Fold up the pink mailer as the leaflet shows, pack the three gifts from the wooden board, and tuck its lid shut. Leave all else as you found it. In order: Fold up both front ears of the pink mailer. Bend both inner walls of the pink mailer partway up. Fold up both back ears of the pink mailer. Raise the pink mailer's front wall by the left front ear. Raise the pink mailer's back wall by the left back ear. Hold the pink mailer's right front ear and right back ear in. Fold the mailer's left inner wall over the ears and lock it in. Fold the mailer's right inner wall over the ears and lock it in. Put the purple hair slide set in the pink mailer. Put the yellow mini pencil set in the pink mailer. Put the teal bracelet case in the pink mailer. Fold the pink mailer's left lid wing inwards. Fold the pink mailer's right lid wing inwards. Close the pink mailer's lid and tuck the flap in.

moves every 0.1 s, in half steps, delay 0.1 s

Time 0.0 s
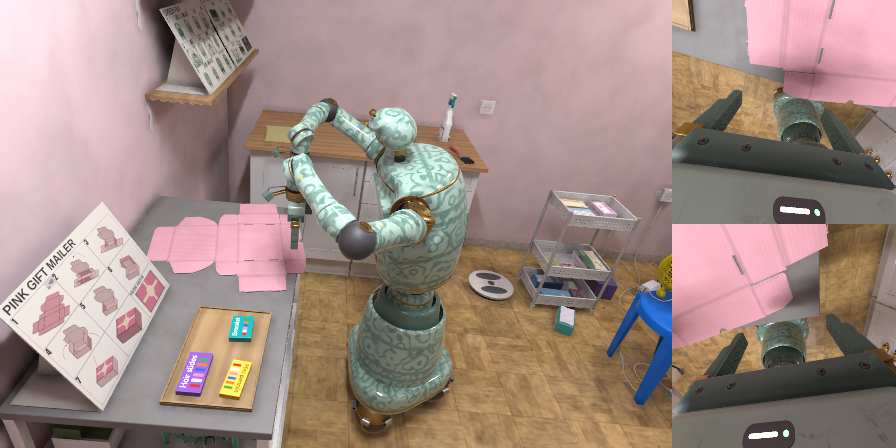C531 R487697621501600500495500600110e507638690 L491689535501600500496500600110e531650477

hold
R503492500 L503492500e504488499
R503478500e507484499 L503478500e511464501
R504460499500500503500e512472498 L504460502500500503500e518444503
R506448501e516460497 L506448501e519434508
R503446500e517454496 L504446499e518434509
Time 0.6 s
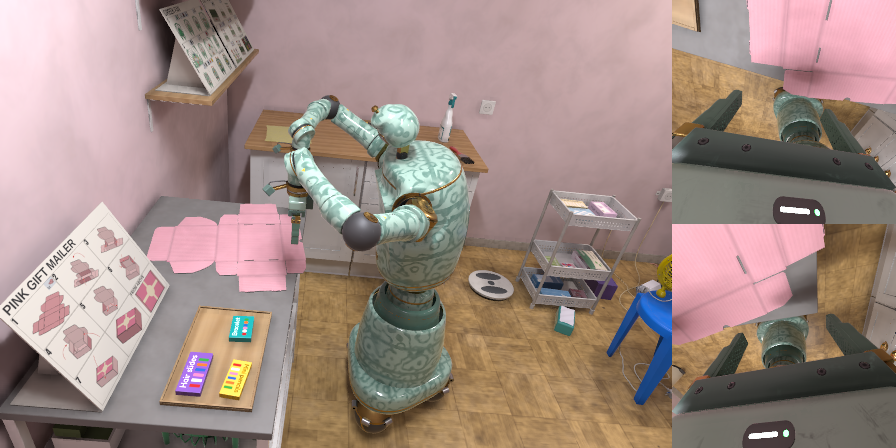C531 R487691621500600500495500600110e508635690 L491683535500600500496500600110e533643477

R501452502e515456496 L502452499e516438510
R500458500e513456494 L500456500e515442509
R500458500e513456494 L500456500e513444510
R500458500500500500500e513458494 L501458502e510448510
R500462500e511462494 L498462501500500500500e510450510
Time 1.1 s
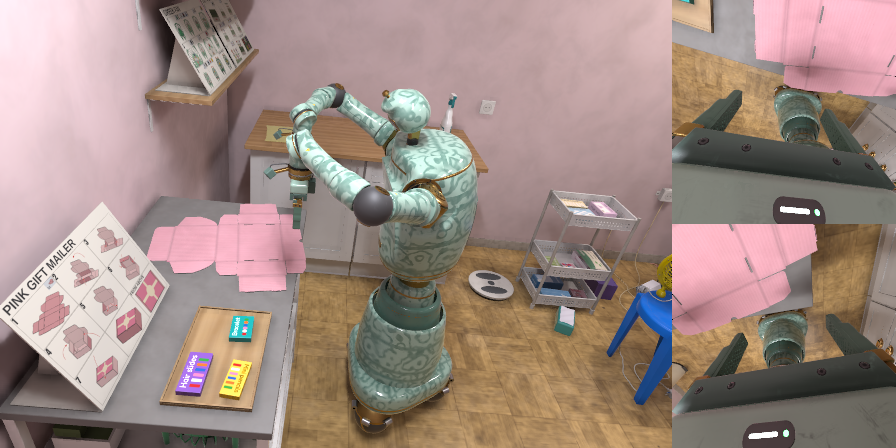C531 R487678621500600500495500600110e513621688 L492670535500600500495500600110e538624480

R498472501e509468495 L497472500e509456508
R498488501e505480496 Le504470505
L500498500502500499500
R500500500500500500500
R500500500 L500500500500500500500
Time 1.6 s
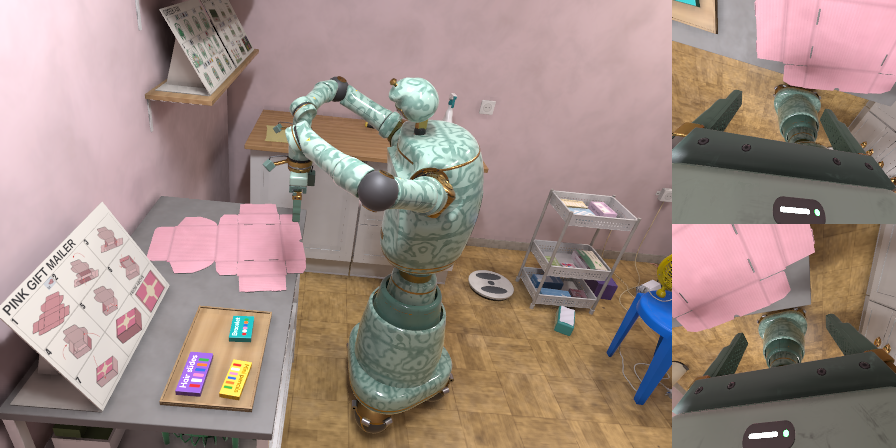C531 R487675621500600500495500600110e514616688 L491667535501600500496500600110e539618481

hold
hold
B502504500
B506512501
B511522503
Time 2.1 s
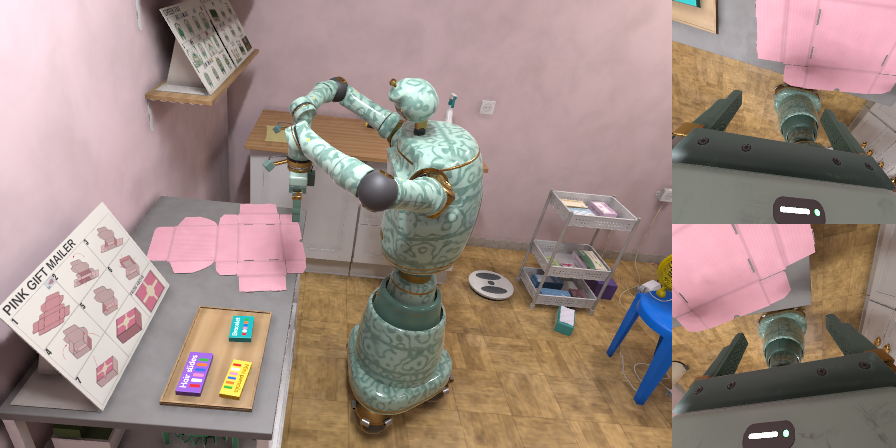C531 R486675619500600500495500600110e513616685 L490666534500600500495500600110e538618479

B515530504
B518537504
B520542505
B522545505
B522545505
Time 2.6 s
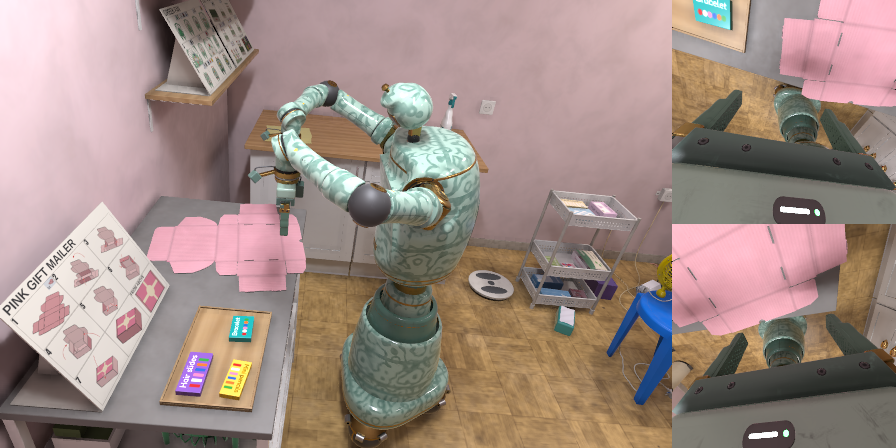C531 R478675600500600500493500600110e506616669 L484666514500600500494500600110e533618463

B521543505
B519538505
B516532504
B512524503
B507515501
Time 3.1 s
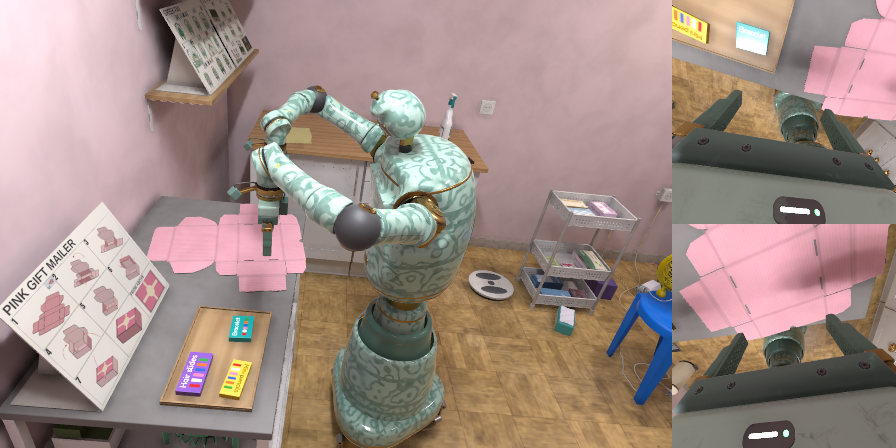C531 R469675577500600500492500600110e495616646 L476667492501600500492500600110e526618441

hold
hold
hold
hold
hold
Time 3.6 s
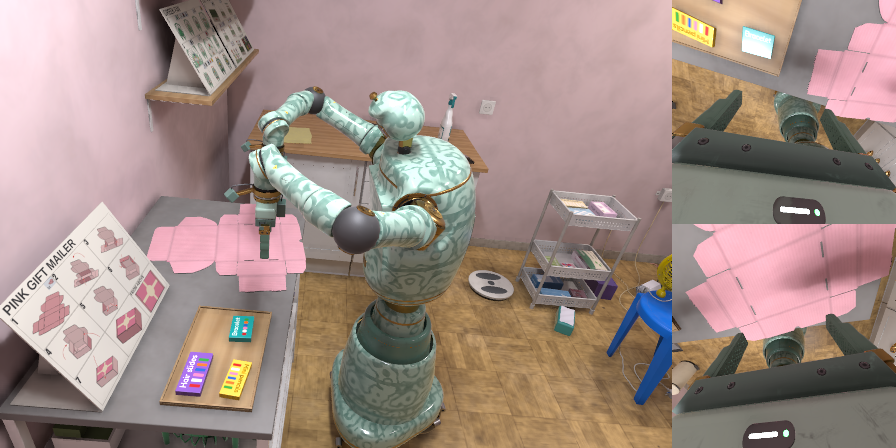C531 R468675575500600500492500600110e494616642 L475666489501600500492500600110e525618437

hold
hold
hold
R503500497497502500500
R507500492495506497500
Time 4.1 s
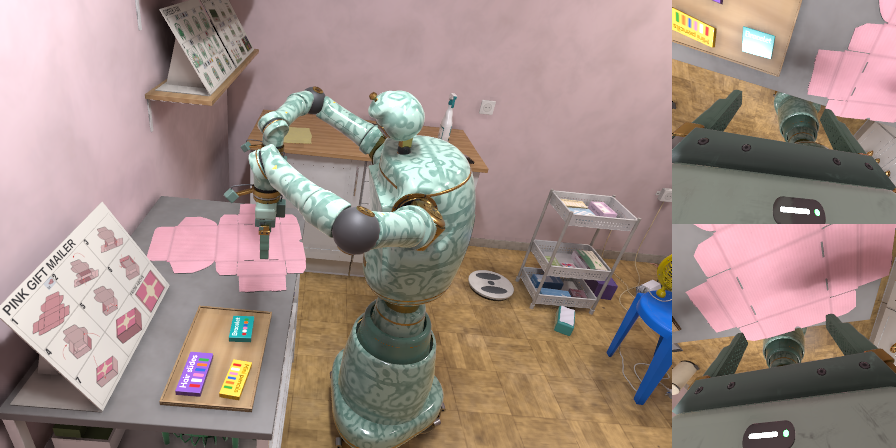C531 R468675575500600500492500600110e494616642 L475666489501600500492500600110e525618437

R511502488489510493500e501502504
R515502480482514491500e504502512
R521500472477520488500e505504516
R526498466473526483500e504510517
R530492461468532477500e503514520
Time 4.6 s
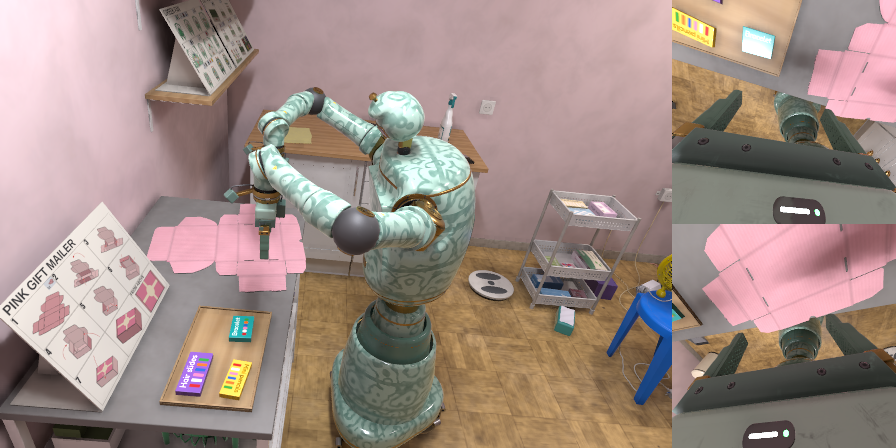C531 R472675569507599486506514599110e494617644 L475666489501600500492500600110e525618437

R532486454463538470500e504518525
R531476449460546466500e509516531
R527466445456554458500e512516534
R523452443454560450500e512524537
R513438443452566441500e514526537
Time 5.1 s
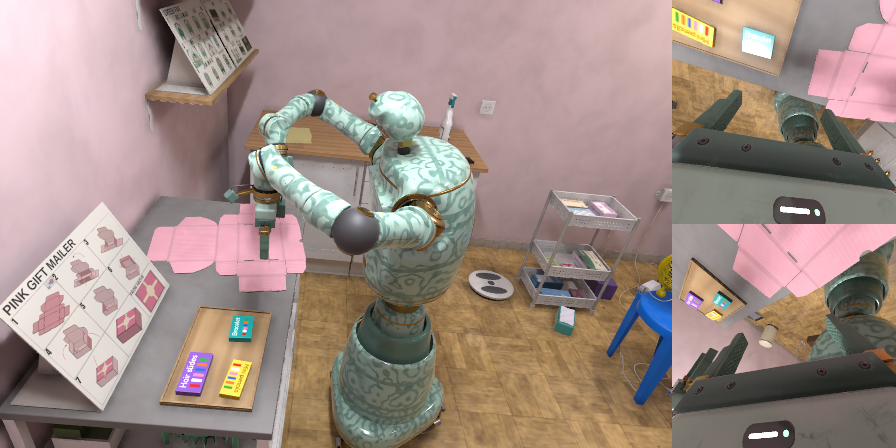C531 R479670556522583448551536578110e496620651 L475666489501600500492500600110e525618437

R500426449450570432500e513526538
R483416460450574422500e517526540
R463412473450578412500e520526541
R442412488448580403500e521526539
R422418509447582396500
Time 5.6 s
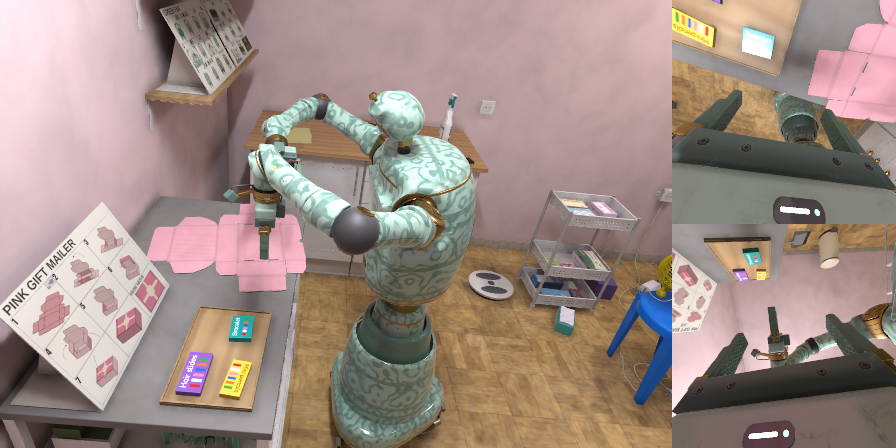C531 R475649546513537408599501515110e500626660 L475666489501600500492500600110e525618437

R405432532448582391500
R391452557446580385500
R386478579444578383500
R388508597443580381500
R400538611443580384500
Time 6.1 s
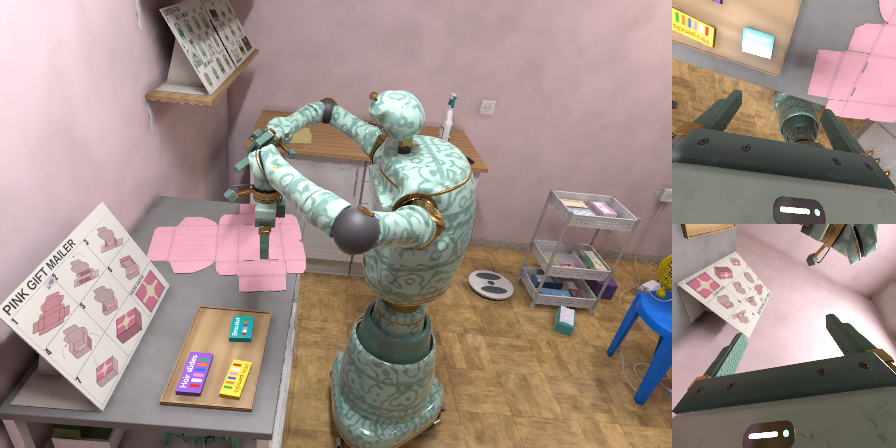C531 R448638558461505408544413477110e507632670 L475666489501600500492500600110e525618437

R417566623444580386500
R439588629445578390500
R468606629449578395500
R493616626454578401500
R521618619460576409500
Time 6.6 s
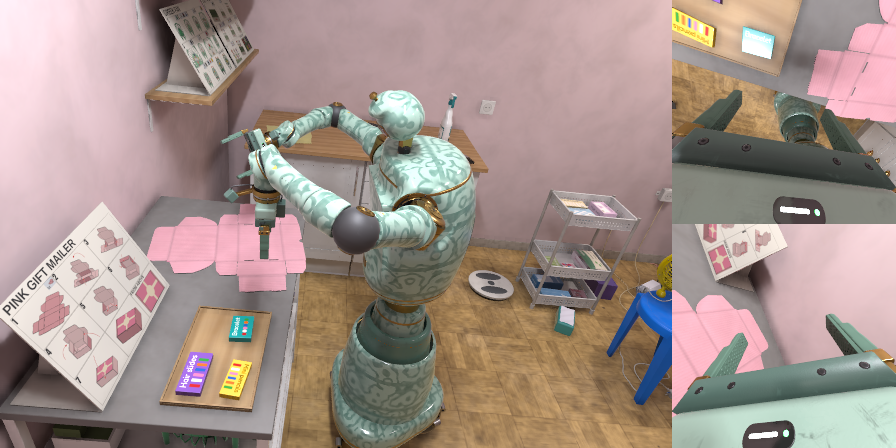C531 R432658590422531446448419528110e516638679 L475666489501600500492500600110e525618437

R544618609467572414500
R562610596472568420500e531516519
R575598586478564428500e527516514
R583586574484560436500e527512514
R584570563489554442500e522508511
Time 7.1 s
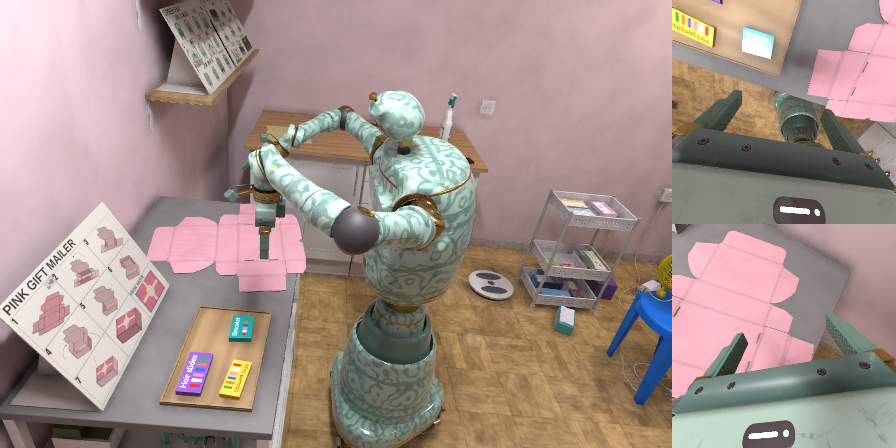C531 R448688618439577480448480583110e527643685 L475666489501600500492500600110e525618437

R584558553494546448500
R576546544496540454500
R567534536498534463500
R558526528499528470500
R548518521501520476500
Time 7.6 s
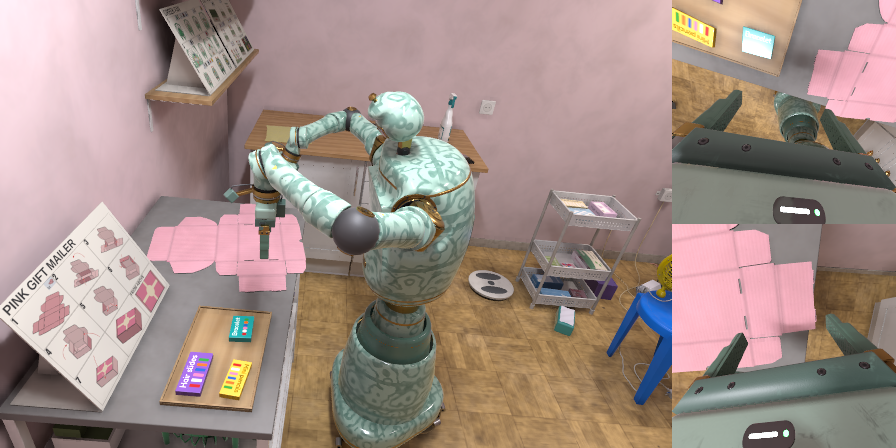C531 R465699628465593492474498596110e531644687 L475666489501600500492500600110e525618437

R533512515502514483500
R520506509500508490500
hold
hold
hold
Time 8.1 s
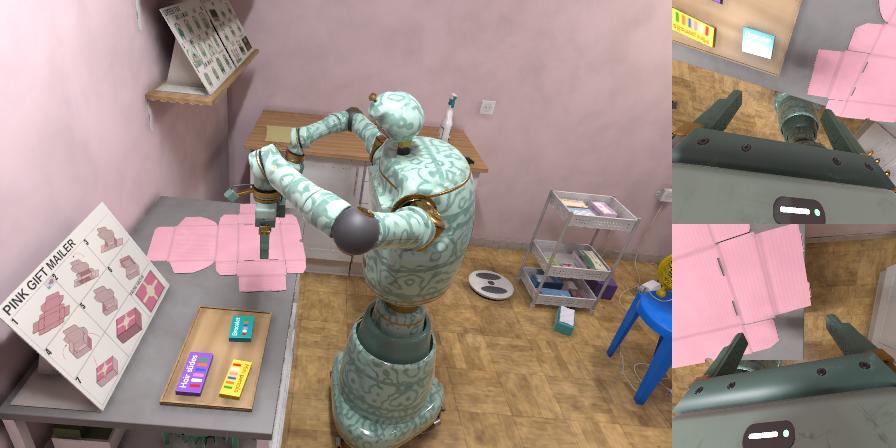C531 R472701631474597495482500598110e533644688 L475666489501600500492500600110e525618437

hold
hold
hold
R502498499
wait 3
R500502500502500499460 L511530532499498506460
R500506500502500499460 L521560565499496511460
R501508502500500500460 L527572581498494514460
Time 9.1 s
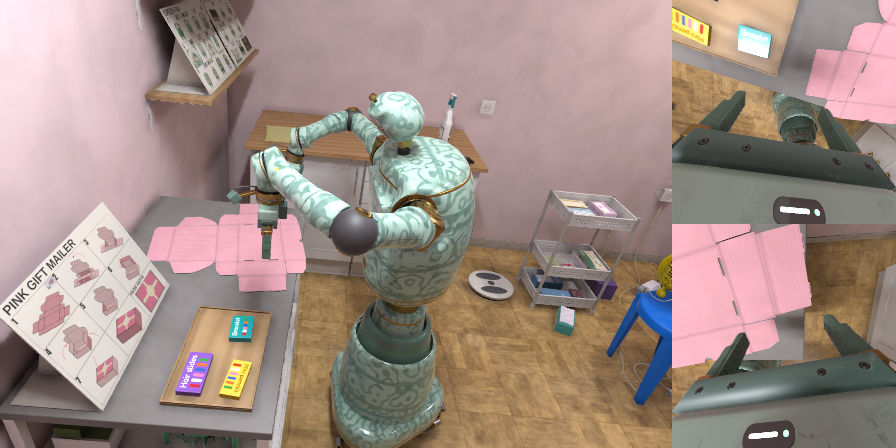C531 R472702630475597496482500598074e532644688 L477673496497600499491501600071e523620438

R501506502500500500460 L528570583500494516460
R503504500500500500460 L530572581500494516460
R502506499500500500465 L530574581500494516463
R500506500 L528574583500494516500
R500506500 L528572583500496516500
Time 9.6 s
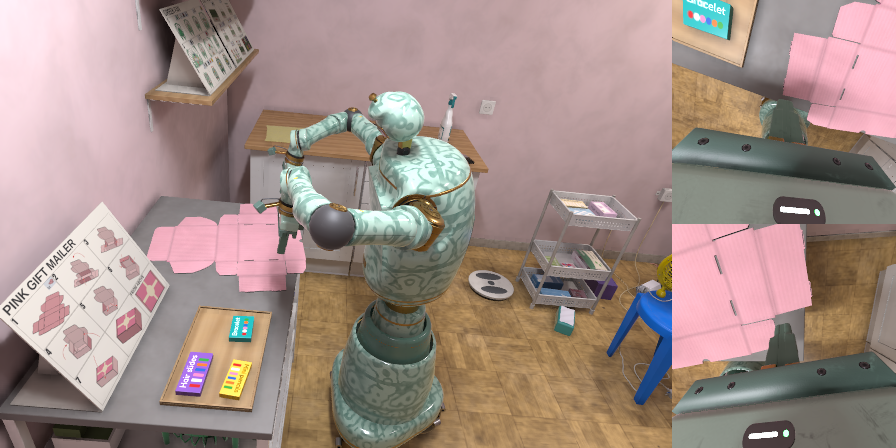C531 R472704630475597496482500598000e532644688 L485692516484599496485501599000e511623449

R500506500 L527566576501496514500
L525558567502496512500
R503502500 L516540546502496509500
R503502500 L509522527
L505508509500500503500
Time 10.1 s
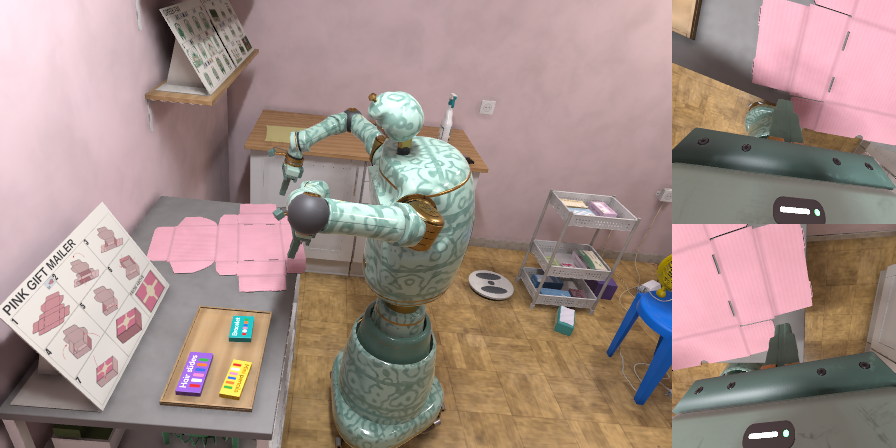C531 R472705631475597496482500598000e532645688 L489704531475597496482500598000e501627464

L503504503
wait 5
L502498499
hold
hold
hold
R502530496 L502530499e493532498
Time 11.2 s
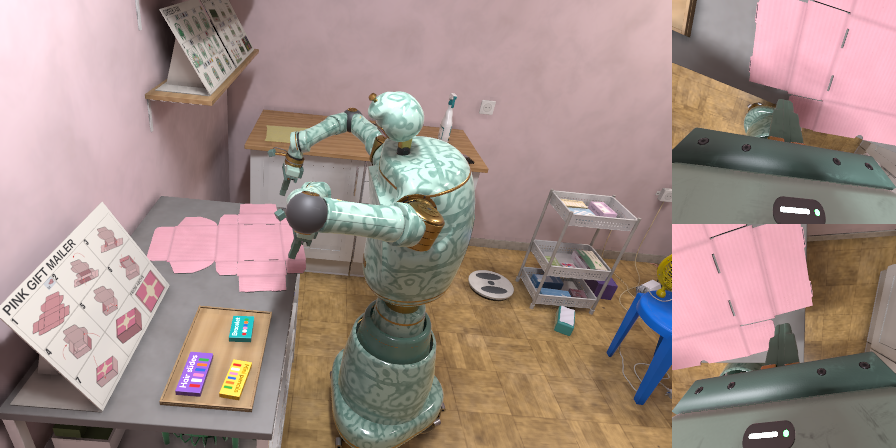C531 R472705630475597496482500598000e532645688 L490705531474597495483500598000e500627465

R501562492 L502560496e489554499
R500576490 L501576494500498500500
R500570490 L500572497
R502550493 L502550499
R502528496 L502528499
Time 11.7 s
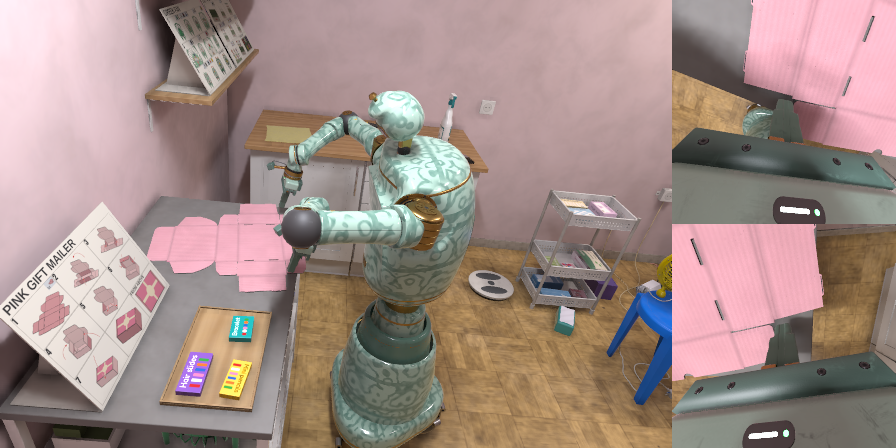C531 R472720628475597496482500598000e528649686 L490720530475597495482500598000e498640466

R502516499 L500516500
R502514499 L501514502
L501508502
hold
hold
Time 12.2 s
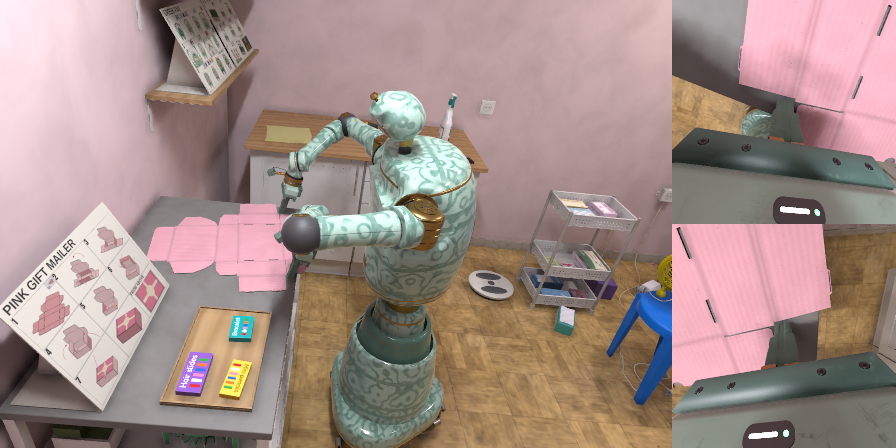C531 R472723628474597496482500598000e528649686 L490723530474596495482500598000e497642466

R502506496 L501506507
R504504492 L500504513
R503504487 L500502516
R503502487 L497502515
R503502487 L496502511
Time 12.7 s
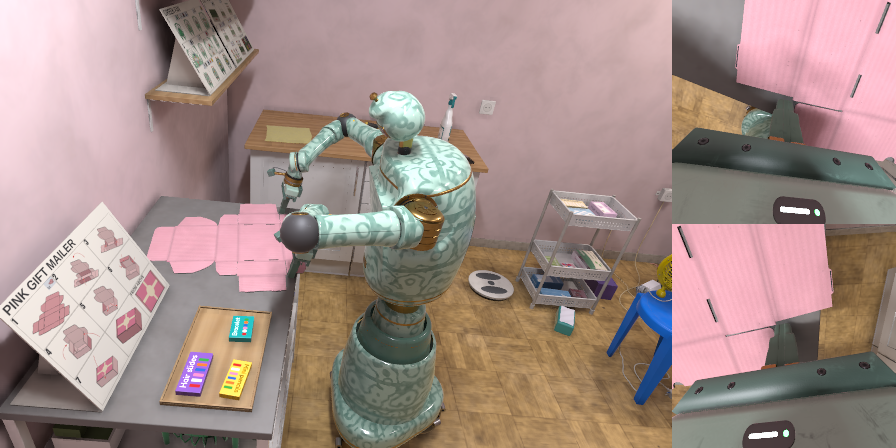C531 R472723627474597496482499598000e527649686 L490723531474597495482501598000e497641468

R503500487 L498500510
R502492490 L498490507
R502480490 L498480507
R503468487 L499468511
R505462483 L500460516
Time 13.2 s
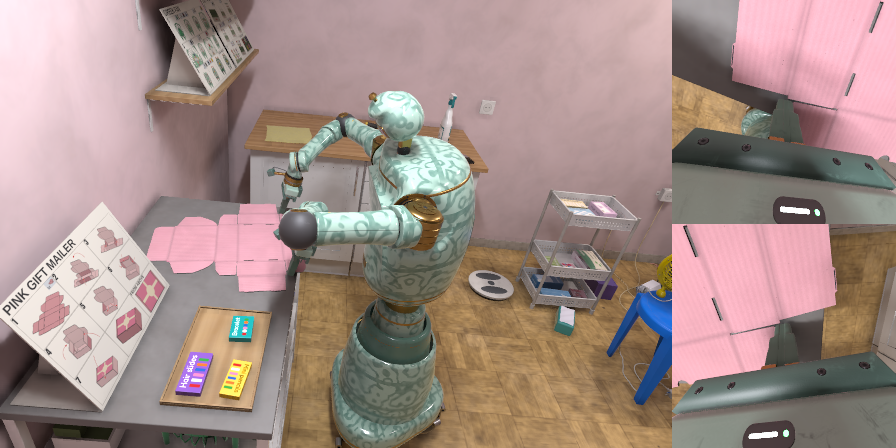C531 R472721626475597497482499598000e526649685 L489721533475597494482501598000e496640469

R505460478 L496458521
R506460472 L496458527
R507462464 L494460533
R507466458 L491464540
R510472451 L491472546
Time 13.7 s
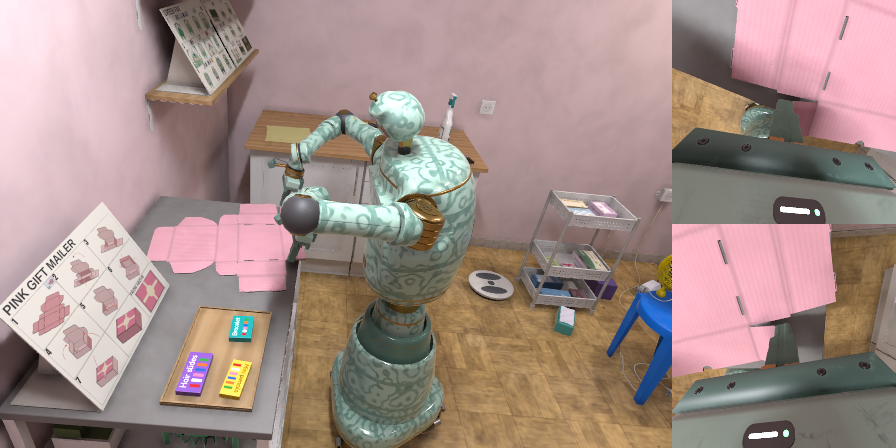C531 R473711622475597497482499598000e524646684 L489711537475597494482501598000e496632473

R510478448 L490478549
R510488446 L491486553
R510496443497498500500 L490494554503502500500
R510506443489496499500 L488504556511504501500
R509514444482494497500 L490512554518504503500
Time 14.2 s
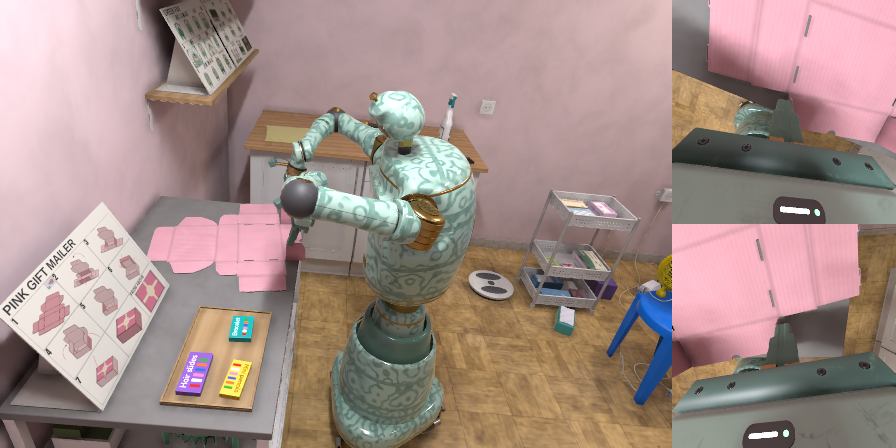C531 R476705609475597496482500598000e515643678 L486705550474597495482500598000e495628484

R508524450478494495500 L489522550522506505500e492552499
R508532455476494496500 L491532546525506506500
R507540464476494496500 L492540535524506504500
R504546473476494496500 L494546525522508505500
R503548482478494495500 L495548517522508505500
